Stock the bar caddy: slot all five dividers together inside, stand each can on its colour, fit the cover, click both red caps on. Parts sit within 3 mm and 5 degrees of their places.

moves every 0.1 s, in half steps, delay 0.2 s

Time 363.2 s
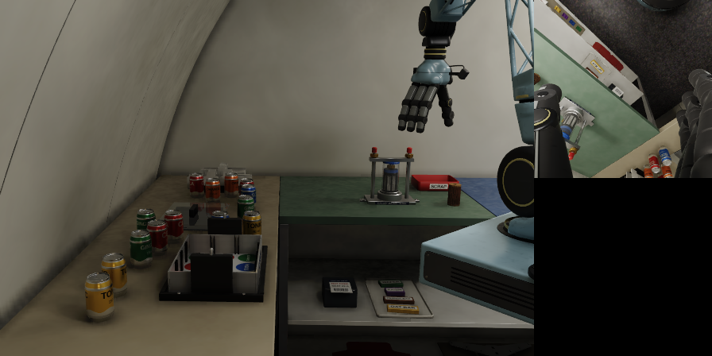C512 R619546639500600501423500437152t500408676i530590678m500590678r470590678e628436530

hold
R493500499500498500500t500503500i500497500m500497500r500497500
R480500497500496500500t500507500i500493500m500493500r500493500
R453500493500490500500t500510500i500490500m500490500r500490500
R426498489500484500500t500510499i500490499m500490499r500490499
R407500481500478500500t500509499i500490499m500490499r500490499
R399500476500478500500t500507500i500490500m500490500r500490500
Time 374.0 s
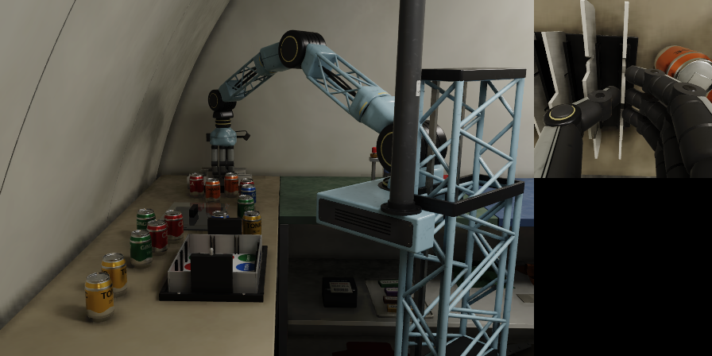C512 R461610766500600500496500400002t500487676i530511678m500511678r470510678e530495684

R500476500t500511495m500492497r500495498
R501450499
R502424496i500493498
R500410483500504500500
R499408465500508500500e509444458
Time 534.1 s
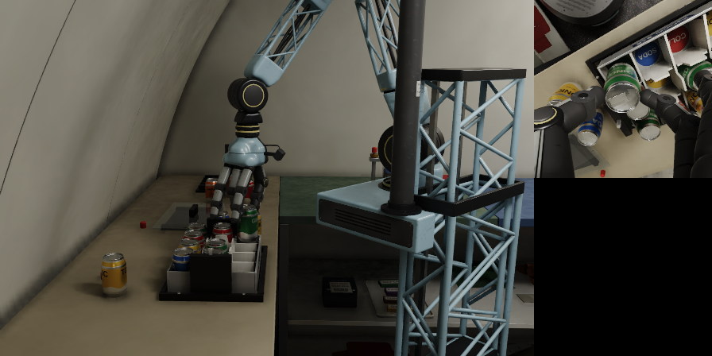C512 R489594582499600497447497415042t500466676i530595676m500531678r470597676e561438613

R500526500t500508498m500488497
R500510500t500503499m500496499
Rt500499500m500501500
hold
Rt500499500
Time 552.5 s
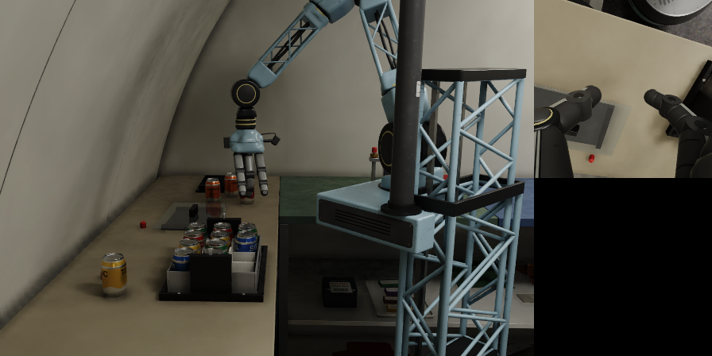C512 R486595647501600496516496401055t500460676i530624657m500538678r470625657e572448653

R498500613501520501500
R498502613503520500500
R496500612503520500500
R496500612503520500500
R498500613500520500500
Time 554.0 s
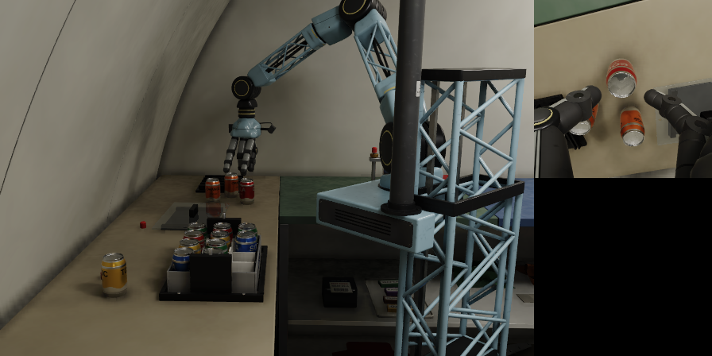C512 R484595722499600496471496404055t500460676i530624657m500538678r470625657e576467682

hold
R500508500
R499520499
R500538500
R500546500t500502500m500498500
R501540499t500505500m500495500
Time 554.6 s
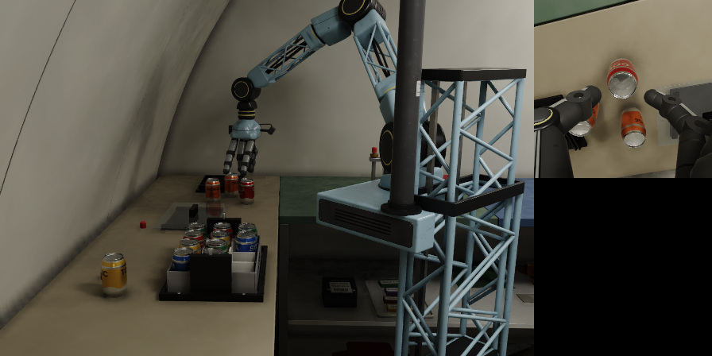C512 R484597722499600497471497404055t500460676i530624657m500538678r470625657e575468682

R500528497t500508500m500491500
Rt500511500m500490500
R500504500t500512500m500489500
Rt500502499i500499501m500495498r500499501
Rt500504498i500495504m500488496r500493506
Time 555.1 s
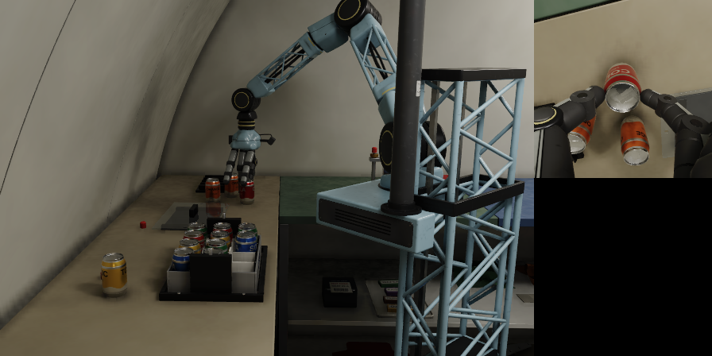C512 R484606722499600497471497404044t500465676i530624657m500532678r470625657e573471685

Rt500508497i500493506m500483494
Ri500492506r500492506
Rt500510497i500492506m500484496r500492506
R500492500i500492506r500492506
R500476497i500492505r500492505
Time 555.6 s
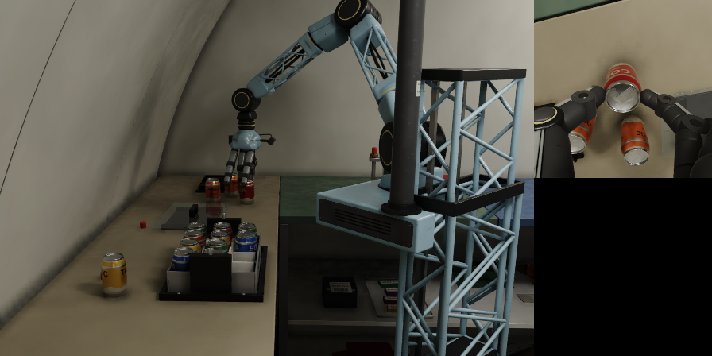C512 R484606722499600497471497404042t500466676i530618662m500531678r470617663e573471685

R500462483500498500500i500492505r500492505
R501454458500494500500i500492505r500492505
R502458429500488500500i500492505r500492505
R501466405500484500500i500492504r500492504
R502474390500482500500i500492504r500495502
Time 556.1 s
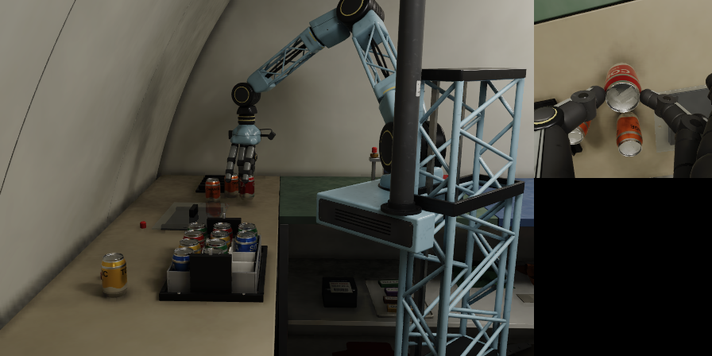C512 R484600718499600497472497404042t500466676i530605671m500531678r470605671e574467681

R502478384499482499500
R502478384499482499500r500497501
R502480384497482500500e508468453
R502480384497482500500e508470453
R504480386499480499500e505470453
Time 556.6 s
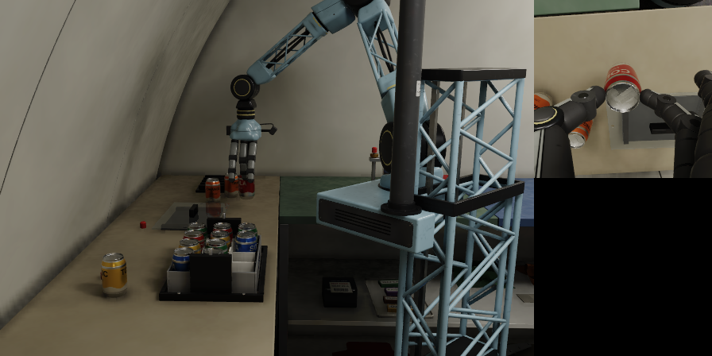C512 R485593692500600498487498401042t500466676i530595676m500531678r470597675e576456668

R502478387499480499500
R501478385497482500500
R501478385497482500500
R501478385499482499500
R501480385499482499500
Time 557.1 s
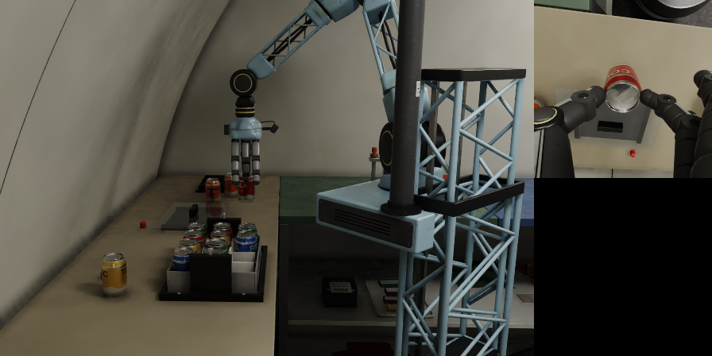C512 R485588663500600497503497400042t500466676i530595676m500531678r470595676e577448655

R502480384499482501500
R504478386499480501500
R501478385497480500500
R501480385499482499500
R500480387497482500500
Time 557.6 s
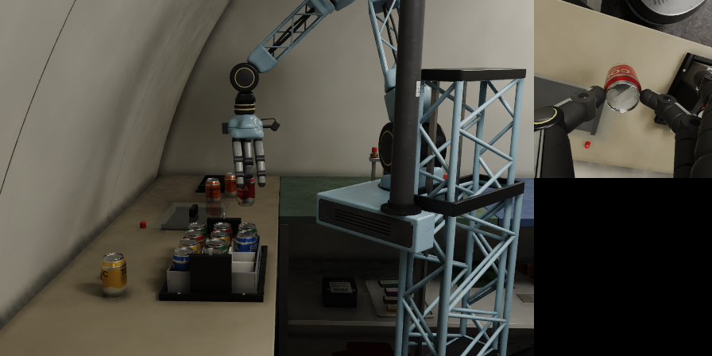C512 R486583634500600498519498402042t500466676i530595676m500531678r470595676e576441640

R501478385497482500500
R501480385497482500500
R501486385499482499500
R501492383499482499500
R500496387497480500500
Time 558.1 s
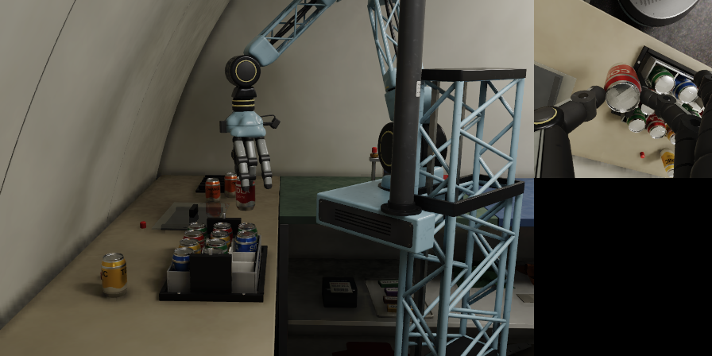C512 R487578605501600497535497406042t500466676i530595676m500531678r470595676e575438629

R499500392499482501500e456512506
R501502394499482501500
R501504397497484500500e439522517
R501506397497484500500e422532531
R501514400497484500500e400548546
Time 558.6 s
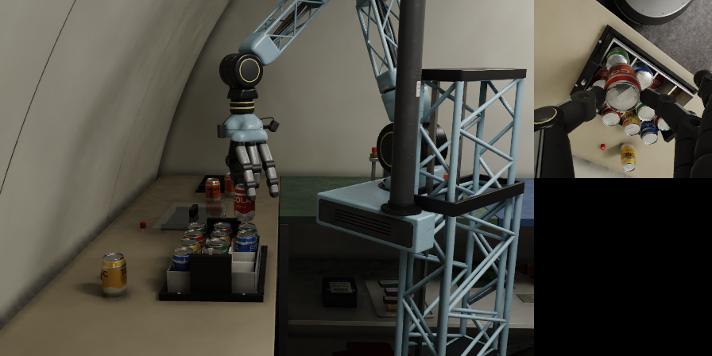C512 R487577576502600498549497413042t500466676i530595676m500531678r470595676e565439627

R499522404499484501500e389556537
R500530428500488500500e418540507
R502530459e454518486
R502518487499498501500e483504488
R501506499e497500500
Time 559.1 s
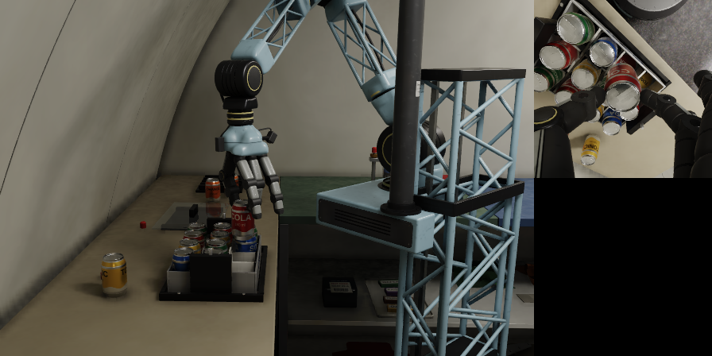C512 R487582552503600498560497420042t500466676i530595676m500531678r470595676e543449632

Re503500503
hold
R500498500
R500506500
R503518497
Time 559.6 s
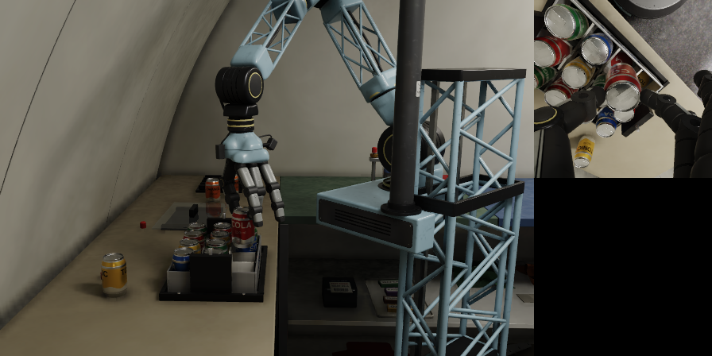C512 R488584550502600498561497421042t500466676i530595676m500531678r470595676e541450631

R502540496501498499500
R501562499
R500572500
R500568500
R501552501
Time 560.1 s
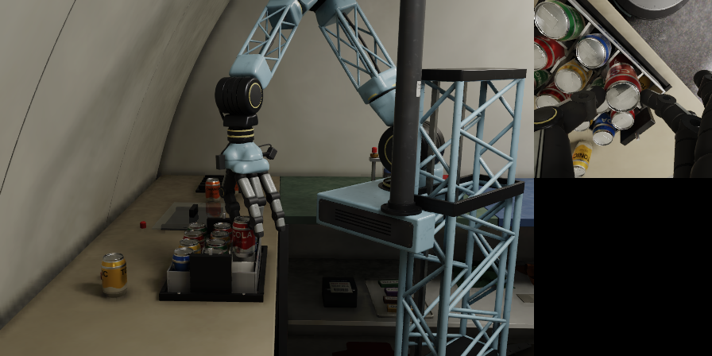C512 R488592550503600498562497421042t500466676i530595676m500531678r470595676e535453629

R501536501
R500518500t500505499m500492498
Rt500501500m500499500
Rt500499500m500501500
hold
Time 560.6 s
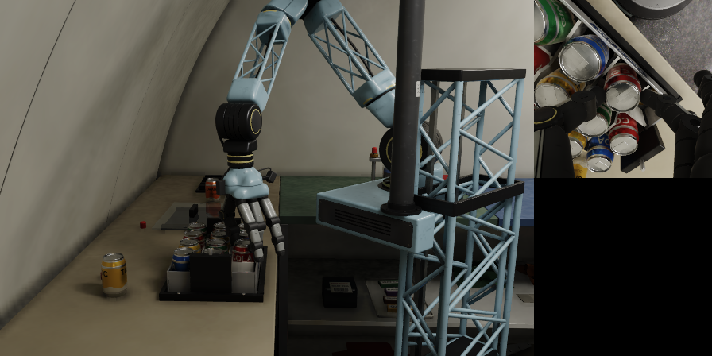C512 R488604550503600498562497421043t500466676i530595676m500532678r470595676e526457627

Rt500499500m500501500
Rt500499500m500501500
Rt500497500m500503500
R501496501t500497500
R501484501
R499470499i500513493r500513493
R487454495t500498500i500517491m500502500r500517491
R471446489499500501500i500517490r500517490
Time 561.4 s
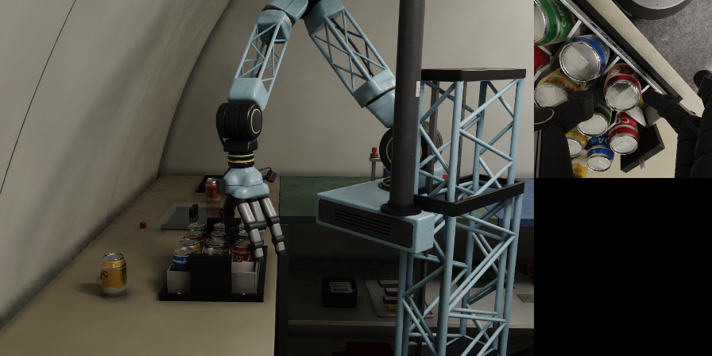C512 R488603550503600498562497421051t500461676i530595676m500536678r470595676e527457627

R441456482500500503500i500516489m500502500r500515490
R414474474501500504500i500513490r500513490
R397488468501500504500
R393490469500500506500i500504496r500505496
R393488469498500507500i500503497
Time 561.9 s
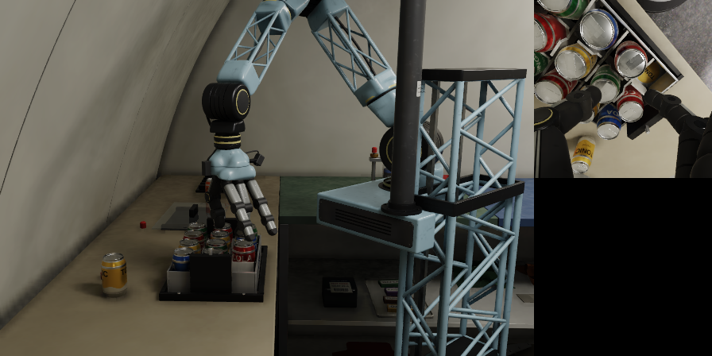C512 R477593547501600498562498421055t500460676i530620661m500538678r470620661e528457627

R393490467498500507500i500504497r500501499
R393498467500500508500i500505496e442544478
R395504468i500502498
R395512468500500508500
R395516468500500508500i500500499
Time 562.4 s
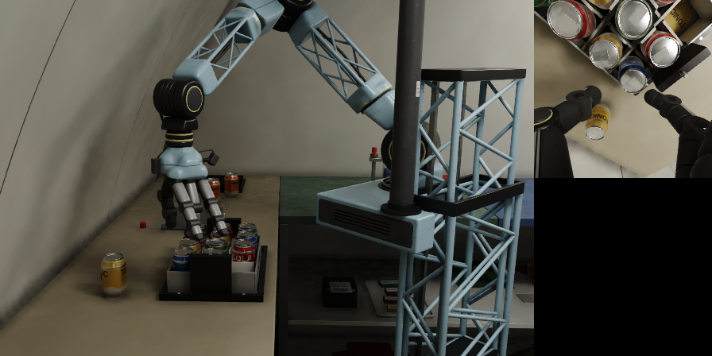C512 R450591539497600498562500421055t500460676i530624657m500538678r470624657e513467622

R397518468500500508500
R403516471500500508500i500504496
R426514477i500503497
R452508485i500503497
R477504494
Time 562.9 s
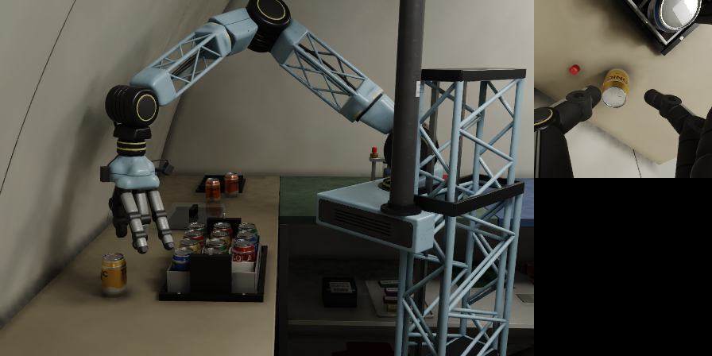C512 R424595531493600498562503421055t500460676i530620661m500538678r470625657e498480614

R493500498i500503497
R500500500500500503500i500503497
Ri500503497
Ri500503497
R500504503500500497500i500503497
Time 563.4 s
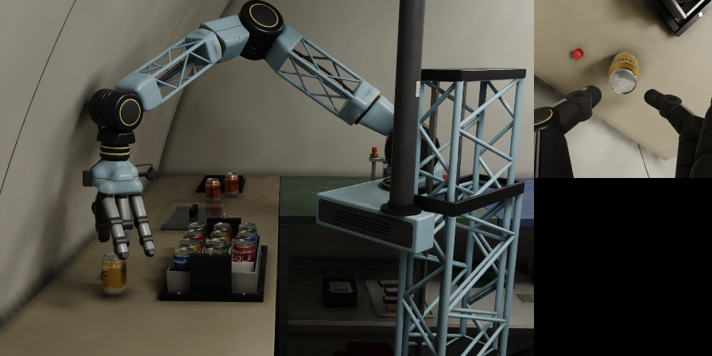C512 R418596529491600498562504421055t500460676i530618663m500538678r470625657e495484611

R500514503500500494500i500504496
R498528504499500490500
R499544501499500487500i500506495e470544504
R499546501500500489500t500503500i500509492m500496500e472544502
R499538501500500492500t500507500m500493500
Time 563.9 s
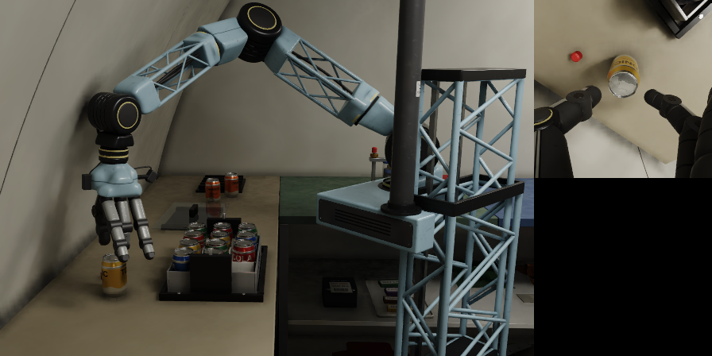C512 R418599529494600498562502421055t500460676i530615665m500538678r470625657e493486611

R501520501t500510500m500490500
Rt500511500m500489500
Rt500501500m500497499
Rt500504498i500503497m500491497r500496503
Rt500507497i500499501m500485495r500493506
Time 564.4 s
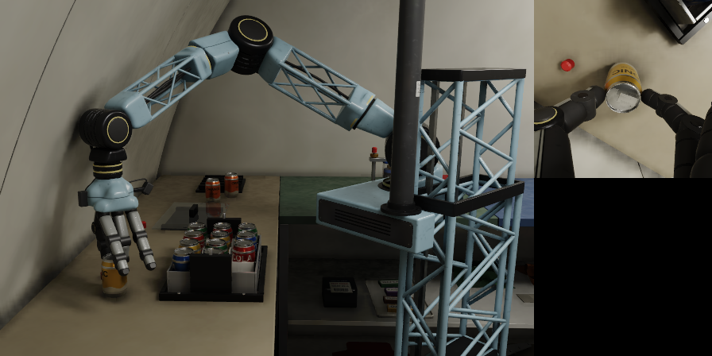C512 R418606530500600497562498421045t500465676i530619662m500534679r470625657e489493612

R500502500t500509497i500495504m500484495r500492506
Rt500510498i500494505m500484496r500492506
R500498500i500493505r500492506
R503484500500500503500i500494504r500492505
R506466500500500506500r500492505
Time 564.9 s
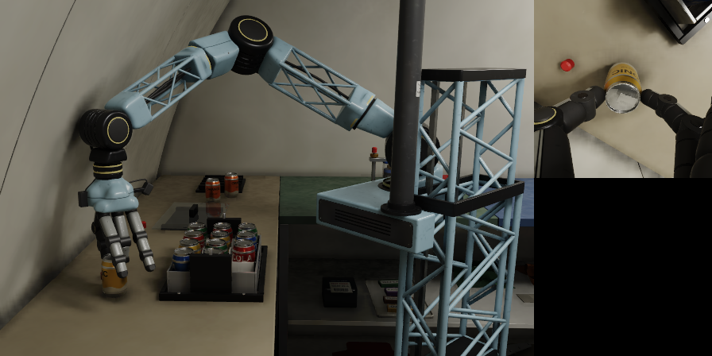C512 R418606530500600498562498421044t500465675i530615665m500532678r470616664e489493611

R527440502500500508500r500492505
R551424504501498507500i500503498r500492505
R573418507500498500500r500492505
R586422506500498494500i500503498r500492504
R590428508500498492500e553444529
